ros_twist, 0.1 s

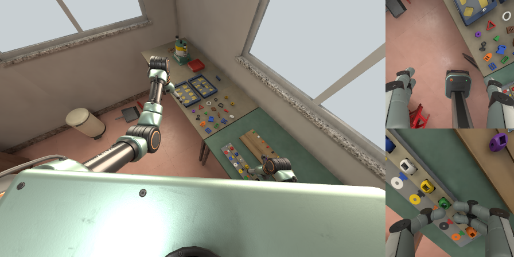R 257 -367 41, 0 0 -100, -5 -100 0, 12, tips 0 -16 130, 12 14 130, -12 14 130. L 598 165 261, 0 0 -100, 0 -100 0, 126, tips 0 75 145, 12 -74 147, -12 -74 147. Base. Camera 117 3 853, 47 2 -88, 5 -100 0

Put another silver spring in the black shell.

right_twist: {linear: {x: 0.058, y: -0.202, z: 0.006}, angular: {x: 0.00, y: 0.00, z: 0.00}}
right_gripper: {position: 0.012}
right_thumb: {thumb_x: 0.000, thumb_y: 0.000, thumb_z: 0.000}
right_index: {index_x: 0.000, index_y: 0.000, index_z: 0.000}
right_middle: {middle_x: 0.000, middle_y: 0.000, middle_z: 0.000}
left_twist: {linear: {x: 0.000, y: 0.000, z: 0.000}, angular: {x: 0.00, y: 0.00, z: 0.00}}
left_gripper: {position: 0.126}
left_thumb: {thumb_x: 0.000, thumb_y: 0.000, thumb_z: 0.000}
left_index: {index_x: 0.000, index_y: 0.000, index_z: 0.000}
left_middle: {middle_x: 0.000, middle_y: 0.000, middle_z: 0.000}
cmd_vel: {linear: {x: 0.000, y: 0.000}, angular: {z: 0.00}}
